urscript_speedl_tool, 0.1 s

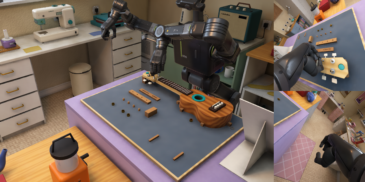R -176 508 1490, 0 100 0, -76 0 -65, 10, tips 18 29 107, 18 65 107, 6 44 74, -10 40 66, -22 39 59. L 88 591 1170, 0 100 0, 34 0 94, 4, tips 18 -33 106, 18 -61 108, 6 -45 66, -10 -42 58, -21 -41 53. Base. Camera 686, 0 51 86, 100 1 0

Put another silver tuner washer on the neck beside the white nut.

speedl(in_tool([0.000, 0.000, 0.000, 0.00, 0.00, 0.00]), a=5) # right
rq_move(227) # right
set_thumb([0.000, 0.000, 0.000]) # right
set_index([0.000, 0.000, 0.000]) # right
set_middle([0.000, 0.000, 0.000]) # right
set_ring([0.000, 0.000, 0.000]) # right
set_little([0.000, 0.000, 0.000]) # right
speedl(in_tool([0.004, 0.006, 0.019, 0.00, 0.00, 0.00]), a=5) # left
rq_move(255) # left
set_thumb([0.000, 0.000, 0.000]) # left
set_index([0.000, 0.000, 0.000]) # left
set_middle([0.000, 0.000, 0.000]) # left
set_ring([0.000, 0.000, 0.000]) # left
set_little([0.000, 0.000, 0.000]) # left
set_base([0.000, 0.000, 0.00])
